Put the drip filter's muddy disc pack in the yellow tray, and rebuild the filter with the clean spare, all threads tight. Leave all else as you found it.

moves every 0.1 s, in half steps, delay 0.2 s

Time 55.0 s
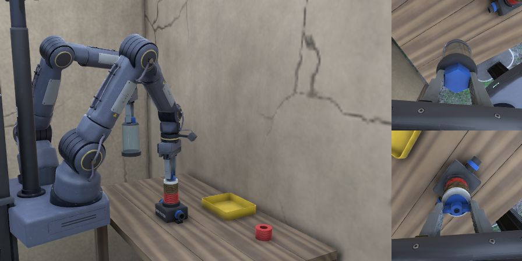C510 R475607621499600500472500404041e457497565 L432564670500600500492500400037e381495611

R498492498500392500500
R498492498500428500500
hold
R498498500500496500500
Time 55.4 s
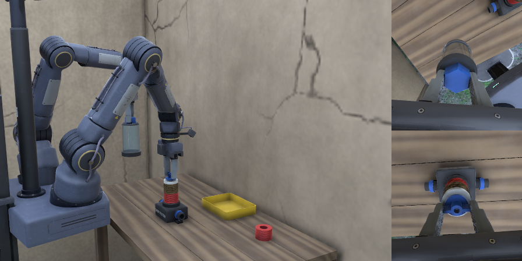C510 R475607621500600500560500420041e459499562 L432564670500600500492500400037e381496611

hold
hold
R498480498500510500500
R503462492500520500500
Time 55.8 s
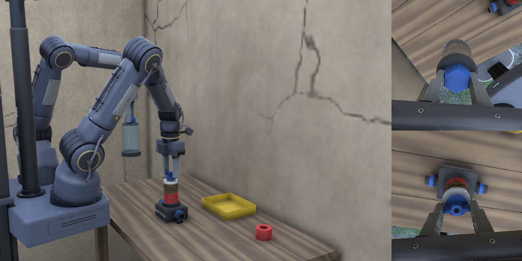C510 R475606620500600500569500428041e460499561 L432564670500600500492500400037e381496611

R519462470500526500500
R536478446500532500500
R550500427500534500500
R553520421500534500500
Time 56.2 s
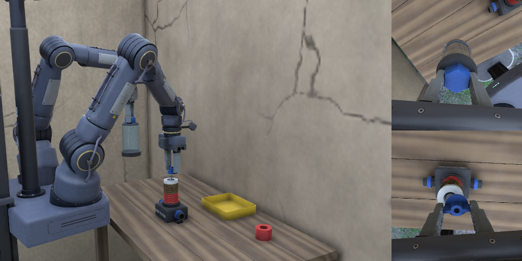C510 R477601618500600500561500421041e456497558 L431564670500600500492500400037e381496611

R550544427498534500500
R545564434498536498500
R534580449500534498500
R524588462500534500500
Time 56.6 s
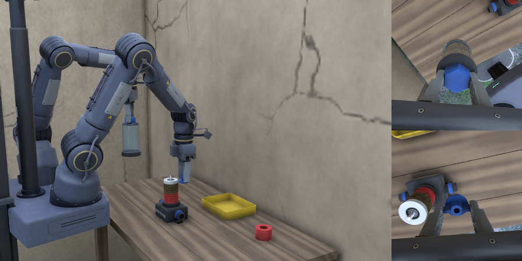C510 R489607601499600500536500407041e455497552 L432564670500600500492500400037e381496611

R515596473500534500500
R510600483500534498500
R503592490500532498500
R500584496500534498500
